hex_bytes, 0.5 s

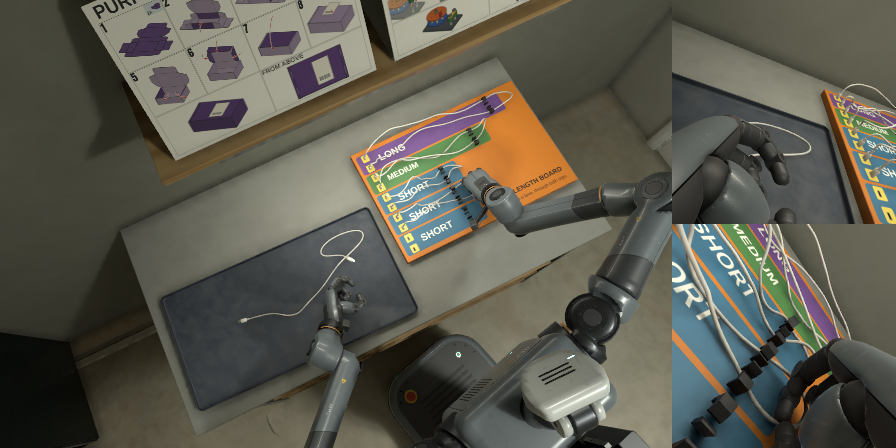R 328 1482 537, 21 97 12, -52 0 85, 0, tips 18 37 108, 24 51 110, 6 45 64, -14 43 56. L -18 1425 243, 73 53 44, 60 -19 -77, 10, tips 17 -28 107, 26 -64 109, 6 -44 75, -13 -40 67. Base. Camera 1508, -5 96 29, 100 5 0

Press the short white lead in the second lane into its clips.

7997BC81D81383E89BFF6800800800800800800800800800800800800800800800800800800E51800800800800800800800800800800800800800800800
